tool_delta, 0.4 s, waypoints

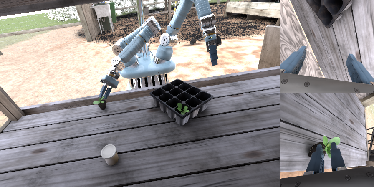R -280 455 631, -46 60 -66, -59 -76 -28, 20. L 359 318 667, 3 72 -70, 42 62 66, 94. Camera 931, -7 59 81, 99 12 0

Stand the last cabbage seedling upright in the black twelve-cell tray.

R499501501500500500500 L500500500
